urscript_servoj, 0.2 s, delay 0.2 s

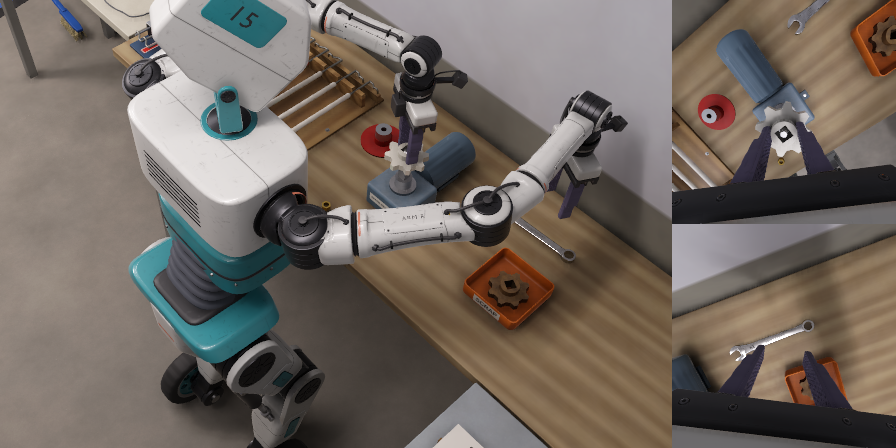R joints 100 41 -91 49 -88 98 -146, 591 -406 149, 0 0 -100, -44 -90 0, 63. L joints 112 -12 -95 64 113 -91 49, 423 -127 185, 0 0 -100, -43 -90 0, 41. Torso joints 358. Base. Camera -497 -899 1495, 41 44 -80, 75 -66 2
servoj([1.7373, 0.7120, -1.5951, 0.8541, -1.5321, 1.7167, -2.5395]) # right
rq_move(130) # right
servoj([1.9468, -0.2075, -1.6591, 1.1165, 1.9766, -1.5882, 0.8625]) # left
rq_move(174) # left
set_torso([0.358])
set_base([0.000, 0.000, 0.0000])

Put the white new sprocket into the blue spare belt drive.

servoj([1.9392, -0.2058, -1.6629, 1.1229, 1.9708, -1.5815, 0.8656]) # left
rq_move(193) # left
set_base([0.000, 0.000, -0.0003])
